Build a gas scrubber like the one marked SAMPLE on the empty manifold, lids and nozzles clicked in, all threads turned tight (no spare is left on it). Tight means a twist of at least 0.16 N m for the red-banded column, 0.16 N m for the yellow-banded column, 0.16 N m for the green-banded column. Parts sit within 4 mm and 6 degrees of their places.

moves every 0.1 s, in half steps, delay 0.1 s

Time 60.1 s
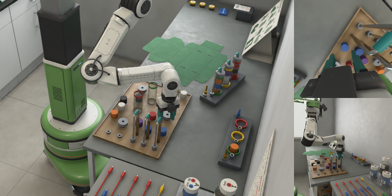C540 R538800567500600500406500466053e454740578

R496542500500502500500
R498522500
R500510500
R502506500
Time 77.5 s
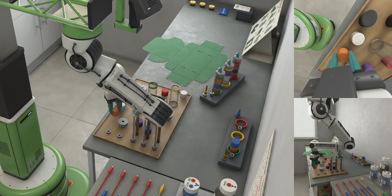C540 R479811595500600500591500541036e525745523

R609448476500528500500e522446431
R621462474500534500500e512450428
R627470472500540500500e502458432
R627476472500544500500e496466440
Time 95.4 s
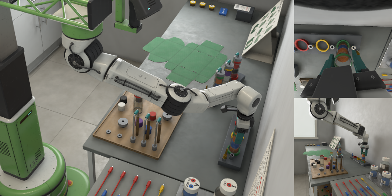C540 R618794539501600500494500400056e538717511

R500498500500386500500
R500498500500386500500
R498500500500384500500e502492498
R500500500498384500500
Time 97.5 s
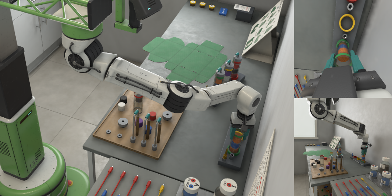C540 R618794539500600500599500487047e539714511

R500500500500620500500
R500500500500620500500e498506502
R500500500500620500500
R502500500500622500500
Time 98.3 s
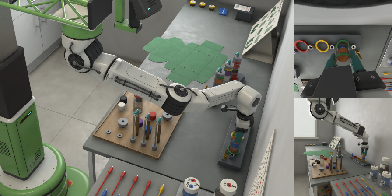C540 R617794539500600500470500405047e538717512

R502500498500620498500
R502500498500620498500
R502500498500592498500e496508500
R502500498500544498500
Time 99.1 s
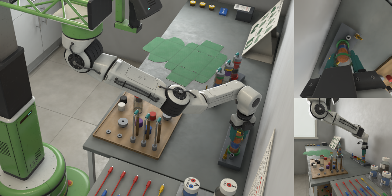C540 R618794539500600500404500470047e537720513

hold
hold
R500500500500500500500
hold
hold
hold
R500500500500500500510
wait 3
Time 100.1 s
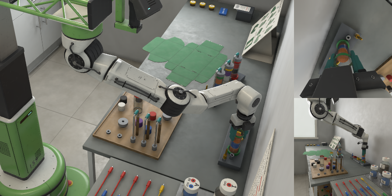C540 R618794539500600500404500471047e537720513

hold
hold
R500498500500498500500
R500498500500464498500
R500500498500416498500
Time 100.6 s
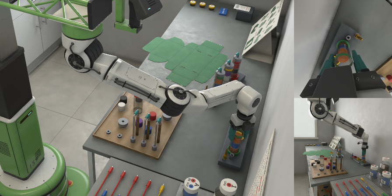C540 R618795539500600500404500471057e537720513

R500500498500388500500e502488494
R500500498500380500500
R500498498500380500500
R498498500500380500500e506486498
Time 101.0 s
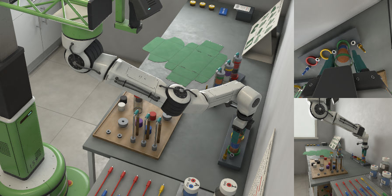C540 R618795539501600500447500415057e538718512

R500498500498380500500
R500498500498380500500
R498502500500380500500e502490496
R500500500500380500500
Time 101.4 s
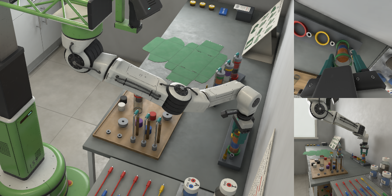C540 R618795539500600500531500405057e538716511

R500498498500380500500
R500498500500380500500e504490500
R500498500500380500500
R500498500500380500500
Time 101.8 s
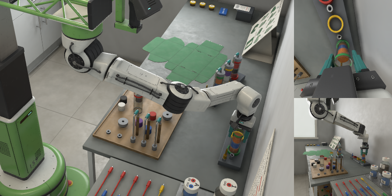C540 R618795539500600500593500463057e539714511

R498500502500414500500
R498500500500460500500
R500500500
hold
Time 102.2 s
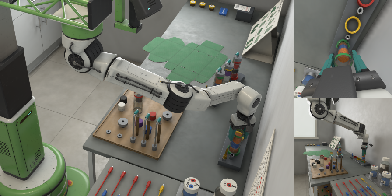C540 R618795539500600500597500523057e539714511

R500498500500502498485
hold
hold
hold
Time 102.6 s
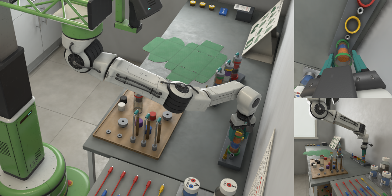C540 R618794539501600500597499522057e539714510

hold
hold
hold
R500500500500534500500e504494502
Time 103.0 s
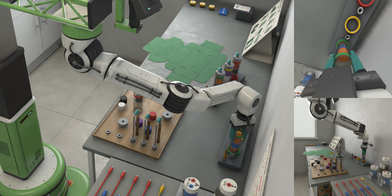C540 R618794539501600500598499522047e539714510

R500500500500582500500
R500500500500612500500
R500500500500620500500e500508504
R500500500500620500500
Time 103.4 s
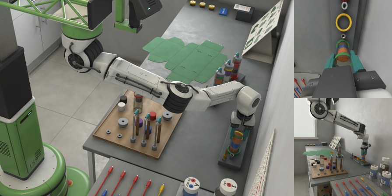C540 R618794539501600500597499474047e539714510

R500500500502620500500
R502500500502622500500e500508504
R502500500502622500500
R502500500502622500500
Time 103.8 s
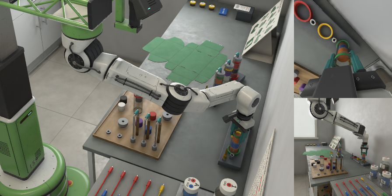C540 R617795539501600499542499409047e538716511

R502500500502622500500e498508504
R502500500502622500500
R502500498502622498500
R502500498502622498500e498512500
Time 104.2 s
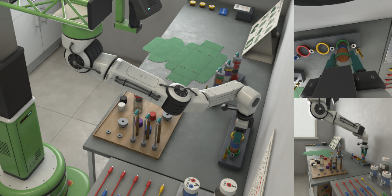C540 R617795539500600499457499410047e538718512

R502500498502620498500
R502500498500586498500
R502500498500540498500
hold
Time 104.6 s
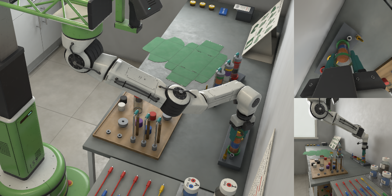C540 R617795540500600500406500466047e537720513

hold
R502500496500500498510
hold
hold
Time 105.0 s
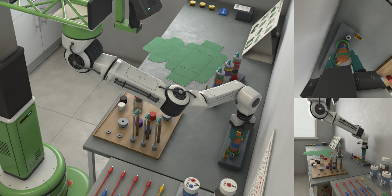C540 R617795540500600500404500470047e537720513

hold
R500500502500498500500
R500498502500464500500
R500498502500418500500e500488494
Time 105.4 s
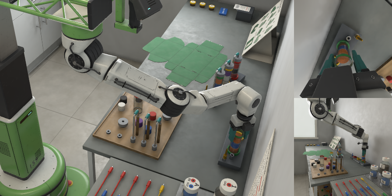C540 R618795539500600500405500468057e537721513

R498498500500390500500
R500498500500380500500
R500500500500378500500e504486496
R500500500500380500500
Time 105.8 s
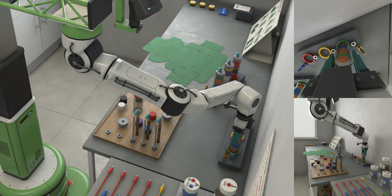C540 R618795539500600500457500410057e538719512

R498498498500380500500
R500498500500380500500e502490498
R500500500500380500500
R500500500500380500500e504488500
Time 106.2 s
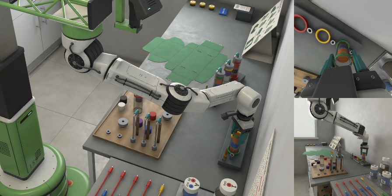C540 R618795539500600500541500409057e538716511

R498500500498380500500
R500498500498380500500
R500498500500380500500e502490500
R500498500500380500500
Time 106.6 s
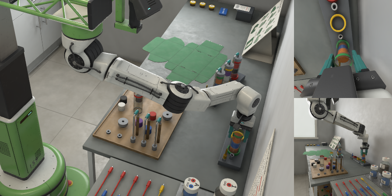C540 R618795539500600500596500473057e539715511

R500498500500414500500
R498502500500462500500
hold
hold
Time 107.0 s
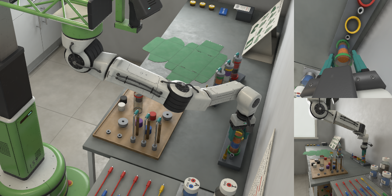C540 R618795539500600500597500522057e539714511

R500498500500500500485
hold
hold
hold
hold
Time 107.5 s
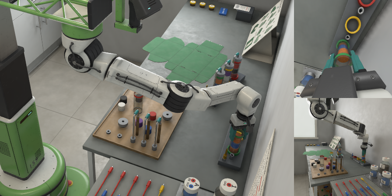C540 R618795539500600500597500523047e539714511

hold
R500500500500502500500
R500500500500536500500
R500500500500584500500e500500500
R500500500500612500500
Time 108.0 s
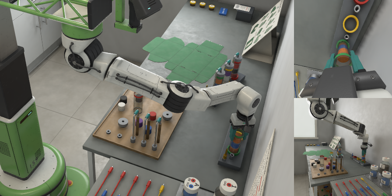C540 R618795539500600500600500505046e539714511

R500500500500620500500
R500500500500622500500e498508502
R500500500500624500500
R500500500500624500500
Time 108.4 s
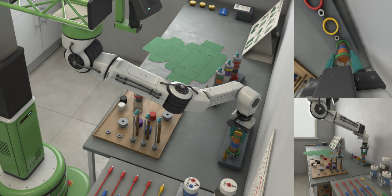C540 R618795539500600500568500427046e539715511

R502500500500624500500e496508504
R502500500500622500500
R502500500500622500500e496506502
R502500498500622498500
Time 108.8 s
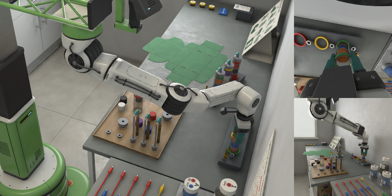C540 R617795539500600500485500401046e538717512

R502500498500622498500
R502500498500614498500e496508502
R502500498500602498500
R502500498500588498500
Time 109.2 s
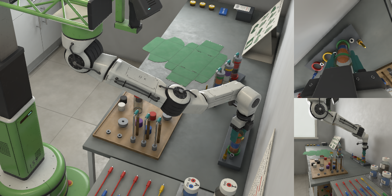C540 R617795539500600500416500445046e538719512

R502500498500574498500
R502500498500562498500
R500500498500552498500e498502496
R500500498500536498500
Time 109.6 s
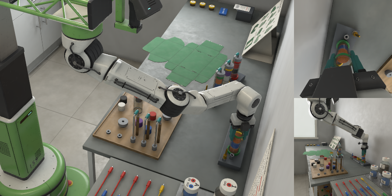C540 R618795539500600500400500493046e537721514

hold
hold
R500500498500502498510
hold
hold
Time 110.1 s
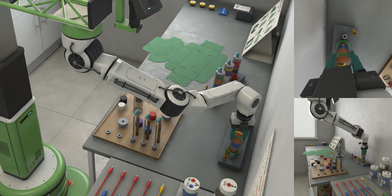C540 R618795539500600500400500504046e537721513

hold
R500498500
R500482502
R500460502
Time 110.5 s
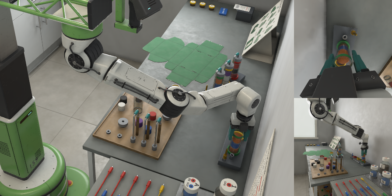C540 R618795539501600500400501505056e537721513

R494434504500498500500
R486418508500494500500
R455436523500480500500e488484446
R419472541500462502500e474506439
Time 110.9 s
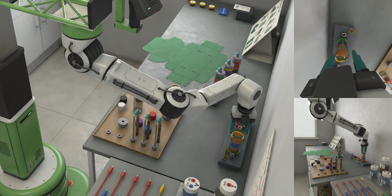C540 R616783540501600500400501503056e536718507

R392498557500448502500e466526443
R386504562500440502500e466528453
R386506560500434502500e471522463
R388506558500432502500e477516473
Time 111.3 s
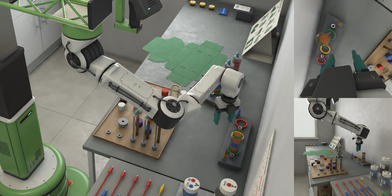C540 R597780550501600500405501470056e530721495

R392506557500430502500e483512481
R398506555500430502500e488508488
R400508553500430502500e494504494
R402506551500430502500
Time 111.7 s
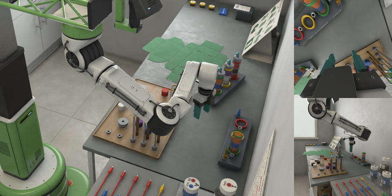C540 R575780562501600500431501428056e526723490

R406504549500432502500
R408504549500432502500e510496512
R408506549500432502500e513492516
R408504549500432502500e515494523
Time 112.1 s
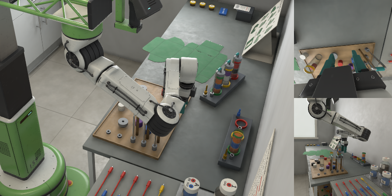C540 R555782573501600500474500403056e527724491

R406504549500432502500e517498529
R406504549500432502500e521496537
R406504551500432500500e525496545
R404504551500432500500e526498555
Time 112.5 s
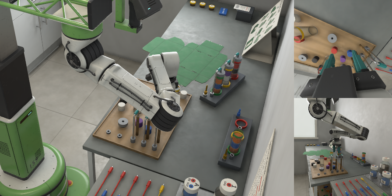C540 R535783583500600500524500403056e530723497

R400504553500432502500e526502567
R396504555500432502500e525504579
R392506559500434500500e523506593
R388510558500436500500e519510603
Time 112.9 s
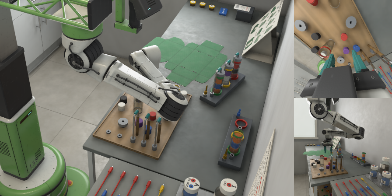C540 R514783594500600500568500427056e536723511

R388514560500440500500e508518614
R388522558500446500500e498524618
R414548545500462502500e485534588
R457584523500482502500e479542537
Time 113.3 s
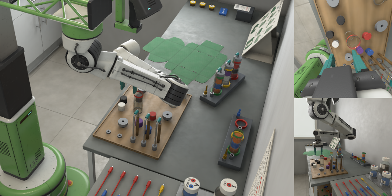C540 R491787607501600500593499463056e538726535

R488594506e478542501
R500580500502500500500e482534491
R500554500e488522494
R502530500
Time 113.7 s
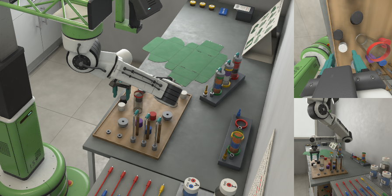C540 R485804610500600499596500471056e534734540

R500514500
R500506500
R500504500
hold
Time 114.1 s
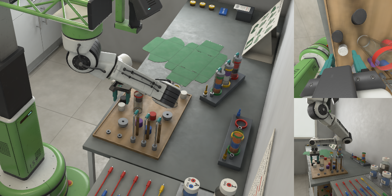C540 R485808610500600500596500471056e532736540

hold
R500502500500500500496
R500518500
R500534502
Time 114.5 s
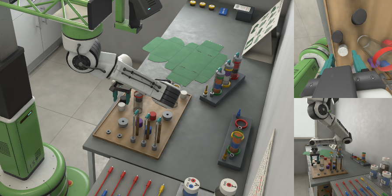C540 R485809610500600500596500471056e532736540

R500540502
R500534500
R500520500
R500506500
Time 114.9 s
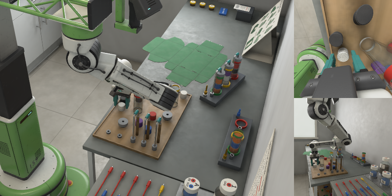C540 R485817610500600500596500471052e530739540

hold
hold
R500500500500500500478
hold
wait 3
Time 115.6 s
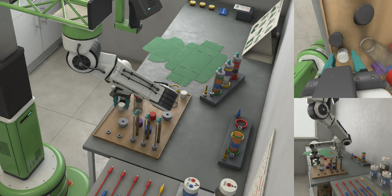C540 R485817610500600500596500471049e530740539

hold
hold
hold
R500486500
